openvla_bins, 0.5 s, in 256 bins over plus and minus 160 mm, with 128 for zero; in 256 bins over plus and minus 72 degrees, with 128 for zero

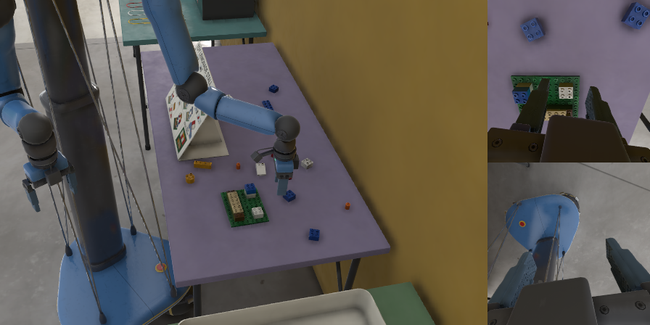R -497 90 1319, -4 76 65, -75 41 -53, 94. L 116 71 1583, -4 76 65, 6 65 -76, 50. Base. Camera 1969, 4 -76 -65

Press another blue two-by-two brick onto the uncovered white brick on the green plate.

128 128 128 128 128 128 255 190 135 61 127 140 139 134 128 128 128
